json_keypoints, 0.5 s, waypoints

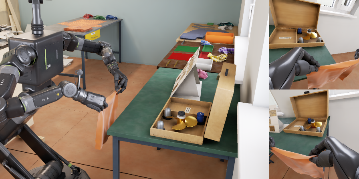R 422 -150 943, 1 71 -71, 100 -2 -1, 0, tips 16 41 125, 24 51 126, 7 48 125, -10 42 56, -22 41 51. L 431 66 944, -3 -71 -71, -100 2 2, 0, tips 14 -43 125, 26 -49 125, 4 -53 126, -10 -43 56, -22 -42 51. Base. Camera 917 -1432 1556, -23 90 -36, 97 26 2
{"right": {"points": [421.7, -234.9, 1027.4, 412.5, -149.7, 942.8, 432.5, -150.1, 942.6], "thumb": [15.8, 41.4, 124.9], "index": [24.2, 50.9, 125.9], "middle": [6.8, 48.5, 125.2], "ring": [-10.4, 42.5, 56.1], "little": [-22.0, 41.4, 51.1]}, "left": {"points": [435.1, 150.8, 1028.7, 421.2, 66.0, 944.3, 441.2, 65.5, 943.8], "thumb": [13.8, -43.0, 125.5], "index": [26.1, -49.3, 125.4], "middle": [4.2, -52.8, 126.0], "ring": [-10.2, -43.0, 56.0], "little": [-21.9, -41.8, 50.8]}, "base": [0.0, 0.0, 0.000]}

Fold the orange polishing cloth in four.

{"right": {"points": [465.7, -235.0, 988.1, 450.6, -150.3, 903.8, 470.5, -150.7, 902.2], "thumb": [17.0, 63.8, 115.5], "index": [20.4, 39.3, 121.1], "middle": [5.2, 38.5, 119.7], "ring": [-10.6, 42.7, 55.9], "little": [-21.3, 41.0, 51.8]}, "left": {"points": [477.4, 149.5, 989.0, 458.3, 65.3, 905.0, 478.2, 64.8, 903.4], "thumb": [17.1, -68.9, 115.4], "index": [20.9, -38.4, 121.1], "middle": [5.2, -41.3, 119.8], "ring": [-10.8, -42.6, 55.6], "little": [-21.1, -41.0, 51.5]}, "base": [-0.2, 0.0, 0.000]}
